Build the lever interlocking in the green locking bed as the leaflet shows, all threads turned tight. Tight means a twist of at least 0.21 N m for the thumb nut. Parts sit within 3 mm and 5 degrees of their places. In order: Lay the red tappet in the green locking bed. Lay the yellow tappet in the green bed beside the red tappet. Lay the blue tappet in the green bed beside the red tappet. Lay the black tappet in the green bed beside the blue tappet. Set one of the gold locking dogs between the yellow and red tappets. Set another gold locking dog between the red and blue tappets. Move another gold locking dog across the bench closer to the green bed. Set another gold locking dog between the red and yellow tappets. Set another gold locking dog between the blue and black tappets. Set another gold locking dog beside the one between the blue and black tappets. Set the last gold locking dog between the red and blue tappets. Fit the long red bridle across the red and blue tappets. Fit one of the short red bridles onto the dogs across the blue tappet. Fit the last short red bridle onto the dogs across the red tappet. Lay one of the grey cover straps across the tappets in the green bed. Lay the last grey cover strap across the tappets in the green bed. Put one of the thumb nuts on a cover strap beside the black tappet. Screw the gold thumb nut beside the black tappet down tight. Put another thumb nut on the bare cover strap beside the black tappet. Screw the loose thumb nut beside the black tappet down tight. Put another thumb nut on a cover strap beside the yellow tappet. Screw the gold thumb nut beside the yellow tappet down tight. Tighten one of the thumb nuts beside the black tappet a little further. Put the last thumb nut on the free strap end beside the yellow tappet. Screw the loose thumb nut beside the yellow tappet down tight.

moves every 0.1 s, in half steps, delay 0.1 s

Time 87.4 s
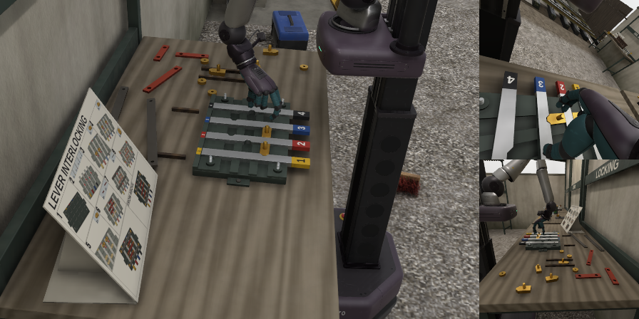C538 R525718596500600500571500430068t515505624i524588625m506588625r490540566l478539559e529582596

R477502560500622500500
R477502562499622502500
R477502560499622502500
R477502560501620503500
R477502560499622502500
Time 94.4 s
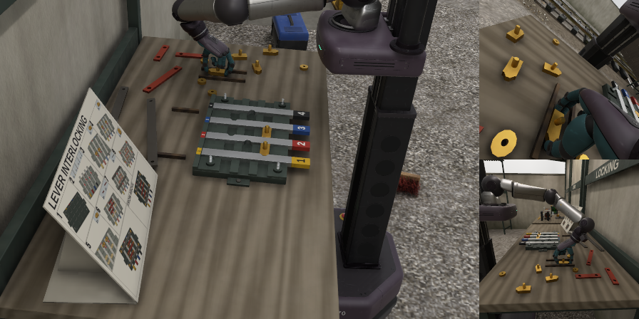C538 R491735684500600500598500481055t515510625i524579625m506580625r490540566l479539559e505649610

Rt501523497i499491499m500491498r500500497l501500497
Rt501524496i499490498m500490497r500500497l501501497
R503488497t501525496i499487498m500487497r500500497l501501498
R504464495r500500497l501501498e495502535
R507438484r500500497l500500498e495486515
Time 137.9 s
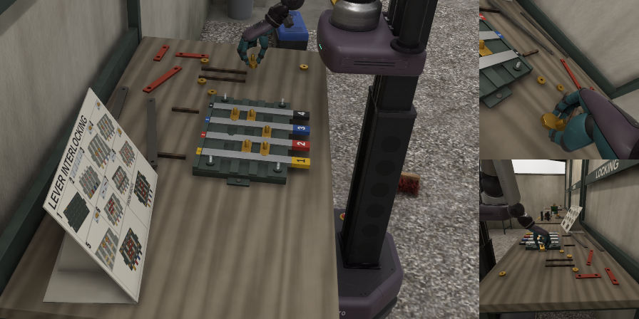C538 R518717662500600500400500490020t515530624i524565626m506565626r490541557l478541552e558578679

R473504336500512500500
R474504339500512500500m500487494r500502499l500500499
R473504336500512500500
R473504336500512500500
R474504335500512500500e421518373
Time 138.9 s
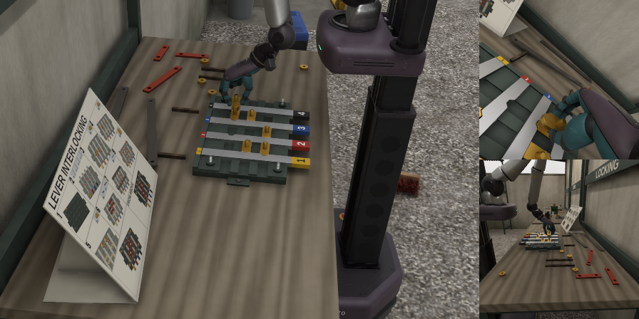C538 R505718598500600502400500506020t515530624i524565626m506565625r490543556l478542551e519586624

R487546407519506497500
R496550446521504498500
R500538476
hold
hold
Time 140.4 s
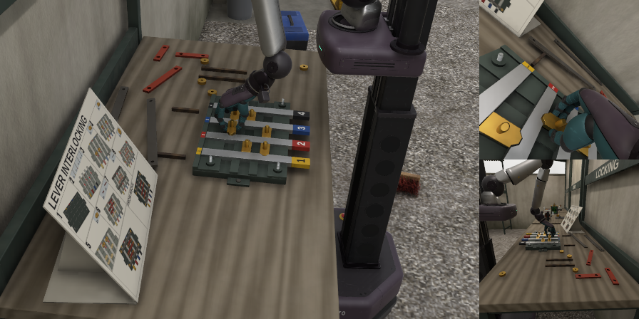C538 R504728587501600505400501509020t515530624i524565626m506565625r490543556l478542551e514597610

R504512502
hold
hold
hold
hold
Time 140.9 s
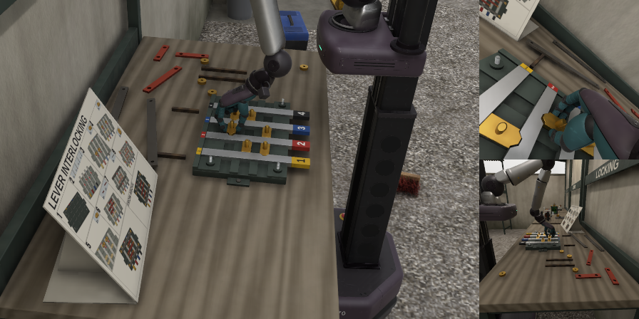C538 R504729587500600499400501510020t515530624i524564626m506565625r490543556l478542551e513598614

R504508495t501515496i499492498m500493498
Rt500501500i500500501m500499500
Rt500498500i500502500m500502500
Rt500497500i500505500m500504500
Rt500493499i500509499m500509499r500499502l500499501
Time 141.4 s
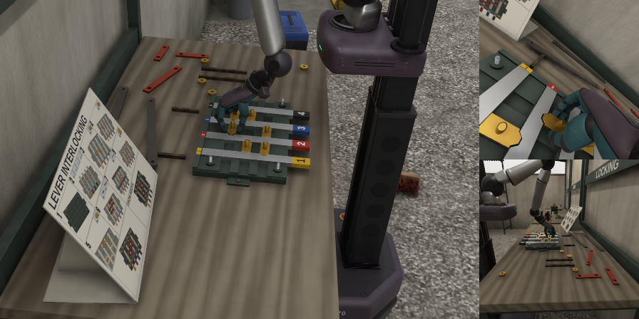C538 R504729587500600499401501510024t515527625i524566626m507566625r490543556l478542551e513599614

Rt500492500i499509500m500509500r500496504l501498505
Rt500492500i499509500m500508500r500499505l501499504
Rt499494500r500499503l501498504
R502494496m499504501r500501504l500499504
R502472496t500499500i500502500m500500501r500499505l500500504
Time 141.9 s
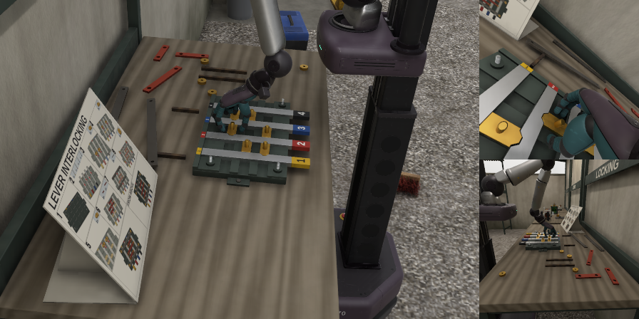C538 R504729587501600499401501510040t515519624i523573625m506575625r490541561l479539556e513599614

R502450495502500501500t501510499i500497500m500497500
R504436495t502521496i500490499m500491498r500500499l501501499
R504444495t500501500i501498500m500497500r500500501l501500501e535438535
R502466495502500501500e521460536
R502486495i500503501m500502501
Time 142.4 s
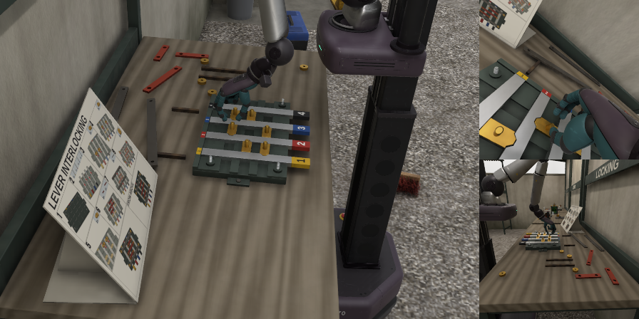C538 R504719587500600500400500510027t516528623i524570625m506571625r490540565l479539559e518588614

hold
hold
hold
R502502496
hold
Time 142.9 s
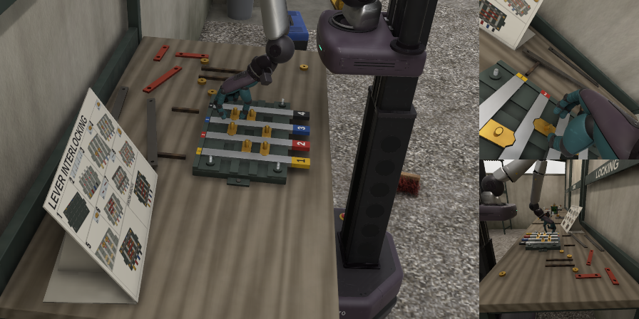C538 R504718587500600500400500510035t515522624i523572626m506572625r490540566l479539560e519586615

hold
R500502496
hold
hold
hold
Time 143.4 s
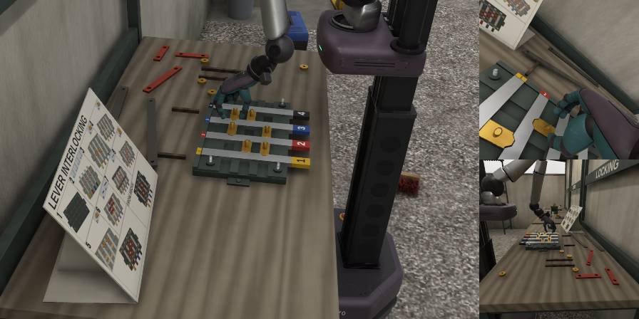C538 R504718587500600500400500510035t515522624i523572626m506572625r490540566l479539560e520586615

hold
Rt500498500i500502500
Rt500491502i499510502m499491494
Rt500480502i496521501m499476477
Rt500473499i495524499m500475462
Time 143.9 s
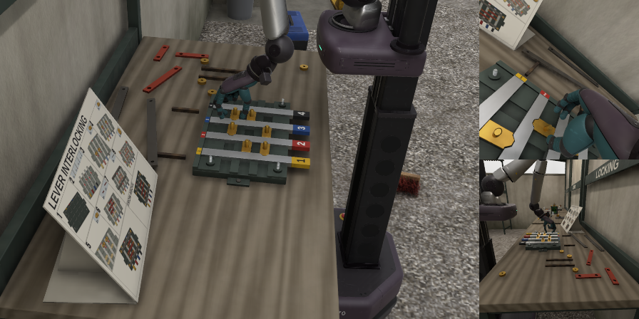C538 R504718587500600500400500510044t515512626i522584627m506559616r490540566l479539560e520586615

Rt500477498i496520498m499484462
Rt500485497i498512497m501495478
Ri496507498m501498491
Rm501500494
hold
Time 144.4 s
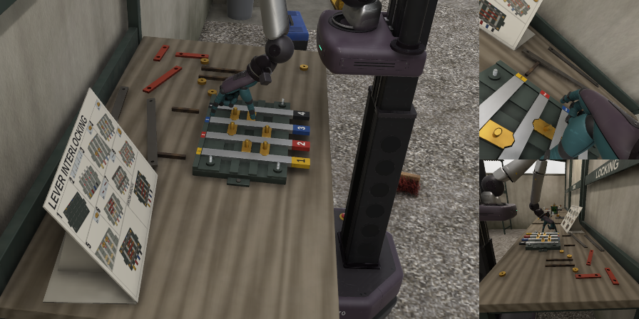C538 R504718587500600500400500510071t515488623i516606624m506543577r490540566l479539560e520586615

hold
R489514515500502500500t500515501i500488502
R473526536500506500500t500517499
R448530571500510500500t500515496i500488500
R430526598500514500500t500511489i500489491
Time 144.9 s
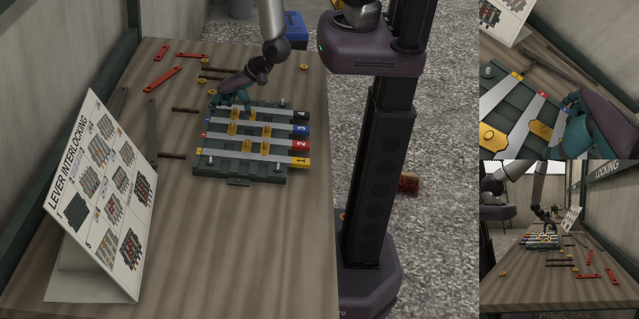C538 R501720590500600500401500512051t515503623i515594626m507544574r490540566l479539560e519587616

R418516619499516502500t501511485i500488486
R412508627499518502500t501512487i501489484
R409502630499518502500t500506493i501490490e515496603
R409500630500520500500i501495496e515500592
R409500630500520500500t501504500i501496500
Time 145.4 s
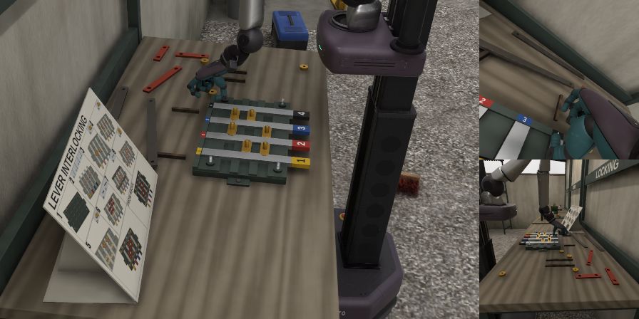C538 R482723618500600500403500525026t516518606i516574607m507544574r490540566l479539560e520587636

R409500630500520500500t500503500i500498500
R407500629502518501500t501507499i501494498m500500498r500500498l500500498
R407500629502518501500t500500499i500497499m499500500r499500500l500500499
R409500628502518501500t501505499i501493498m500500498r500500498l500500498
R409500628500518500500t500499500i500499500m500500501r500500501l500500501
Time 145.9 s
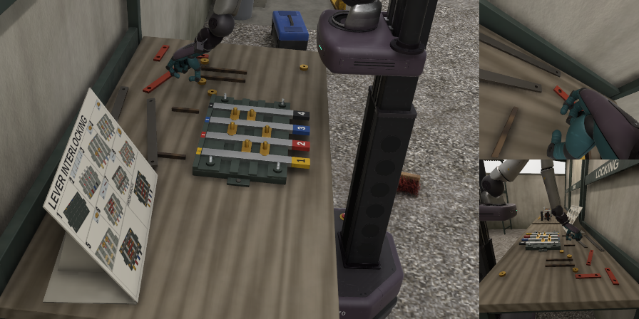C538 R462723646501600500407501537017t517524606i517568606m506544573r490540565l479539558e522587644

R412502627499518502500t500499501i499503502
R418510619499518502500i499505502
R440528589501514503500
R465544552502508501500
R488540523
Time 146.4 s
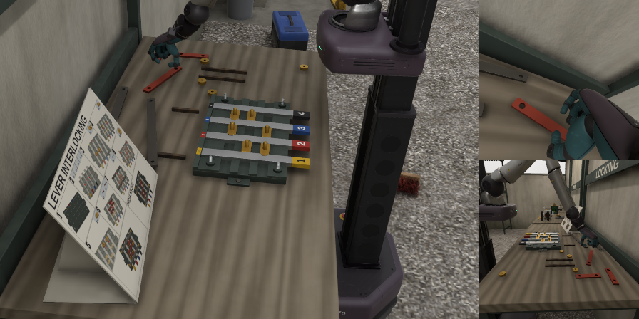C538 R446727668501600499412501547020t517523607i517572608m506544574r490540566l478539560e517595645

hold
hold
R507504499500502500500
hold
hold
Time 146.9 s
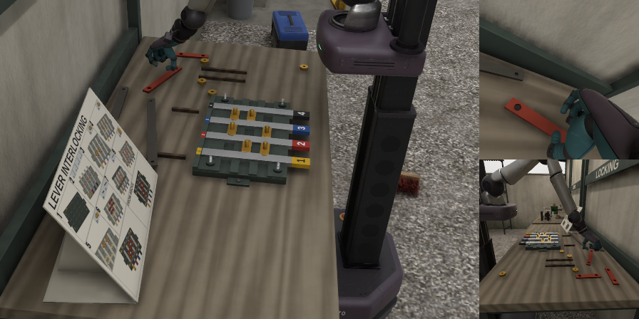C538 R445729669501600500412501548020t517523607i517572608m506544574r490540566l478539560e516598646

hold
R507518499
R509534500
R509552500
R506556501e480578535
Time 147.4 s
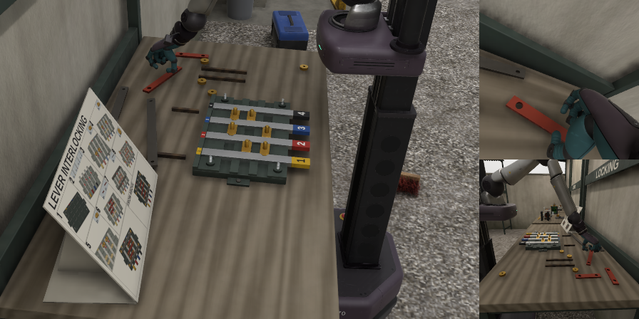C538 R446733669501600500412501548020t517523607i517572608m506544574r490540566l478539560e515601647

R508554501e482576531
R508544501e483568523
Re484550506
R507514499
hold
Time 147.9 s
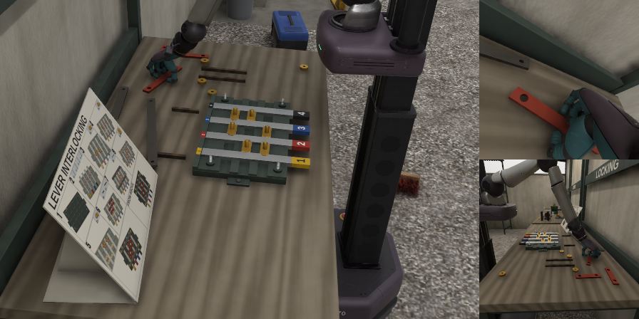C538 R446741669500600500412501548020t517523607i517572608m506544574r490540566l478539560e514608652

hold
R508504497500500500500
hold
hold
hold
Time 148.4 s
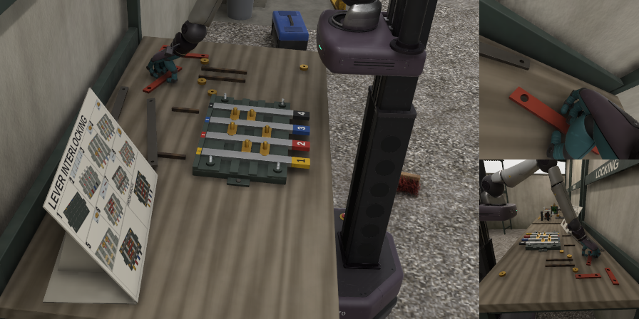C538 R446741669500600500412500548020t517523607i517571607m506544574r490540566l478539560e514608653

Rt501505500i501495501
hold
Ri501495500
Ri500495500
Rt500501500i500495500
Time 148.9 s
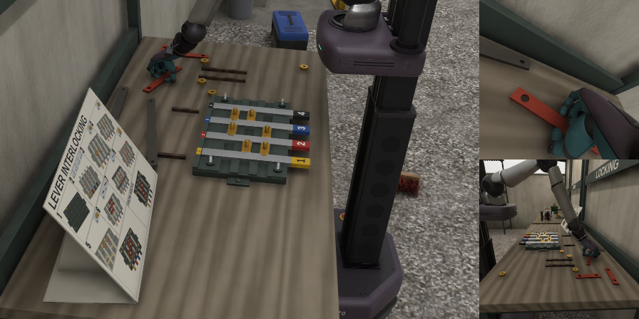C538 R445741669500600500412500547012t518527607i518565608m506544574r490540566l478539560e514608653

R508504501t500502499i500498500
Rt500499500
Rt500503498i501496498m500500499r500500499l500500499
Rt500507497i501492497m500500497r500500497l501500497
Rt501510496i502490496
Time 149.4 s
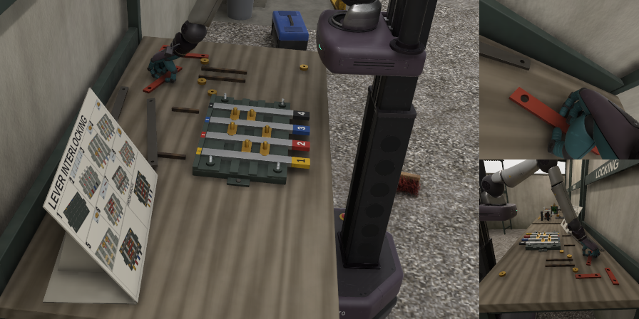C538 R446741669500600500412500547010t517528606i518564607m506544573r490540565l479539558e514608653

R507498499m500500497r500500497l501501497
R507490499t501510496i502489495m500500497r500500497
R508470497m500500497l500500498
R511442496m500500497r500500497l500500498
R522420481500498500500t500510495m500500497l500500498
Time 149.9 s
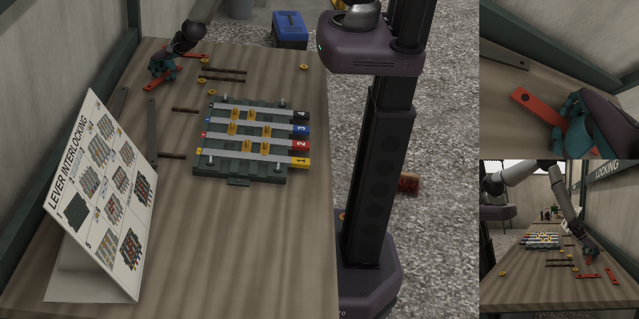C538 R446737668500600500412500547010t518529607i518564608m506544568r490540560l479540554e515604652

R540408459500496500500m500500497r500501497l500501498
R564422430500492500500
R587448405500488500500i502488494m500500497l500501498
R601476388500484500500m500501498r500501499
R608494377500484500500
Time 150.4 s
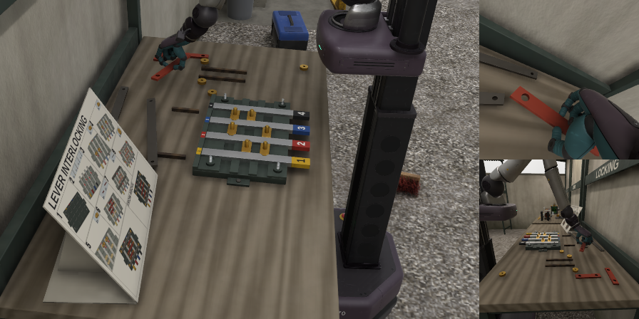C538 R458723655500600500409500542010t518529607i518564608m506544563r490541557l478541552e523588648

R608500371500482500500
R609502369500482500500r499501499
R607500369500482500500
R608500371500484500500
R608502371500484500500
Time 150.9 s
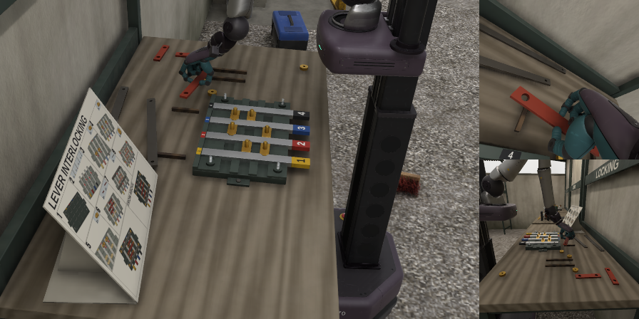C538 R480722629499600500405499530010t518529607i518564608m506545563r490542556l478541551e522586643

R609502369500484500500e476520465
R609502369498482499500
R609502369498482499500
R608502371499484497500
R606502372500484500500
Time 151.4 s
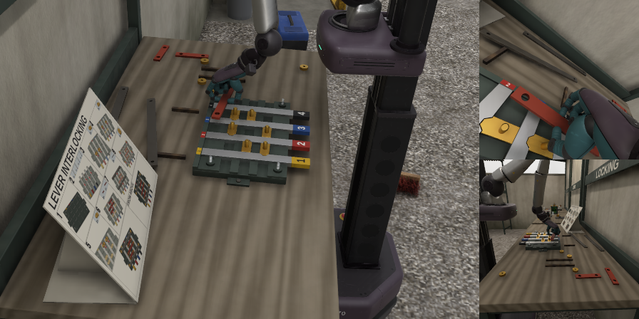C538 R502723603499600500402500518010t518529607i518564608m506545563r490542556l478541551e516591628

R596504385500486500500
R576508409500488500500e485532456
R551508440500492500500
R527508468
hold
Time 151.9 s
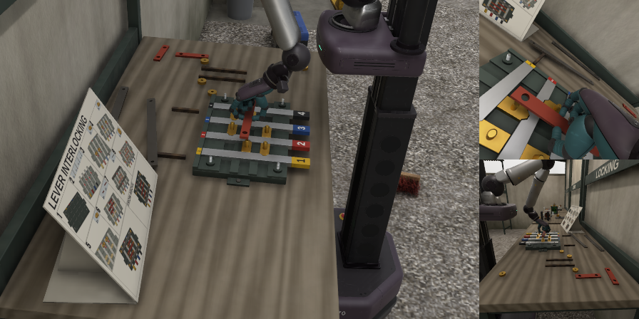C538 R516724586499600500401499510010t518529607i518564608m506545563r490542556l478541551e513598614

hold
hold
hold
hold
R502500495
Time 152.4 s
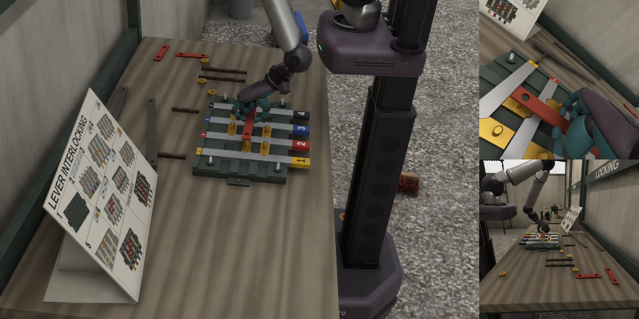C538 R516724586499600500400499510010t518529607i518564608m506545563r490542556l478541551e513599612

R503500493
hold
hold
hold
hold
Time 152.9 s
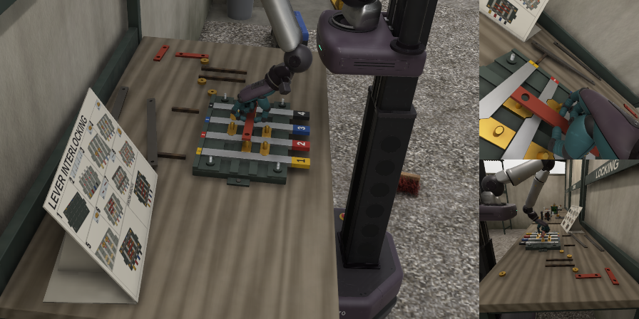C538 R517724586499600500400499510010t518529607i518564608m506545563r490542556l478541551e513599612

R502504496504498500500
R502506496507498499500
R502506496507498499500
hold
hold
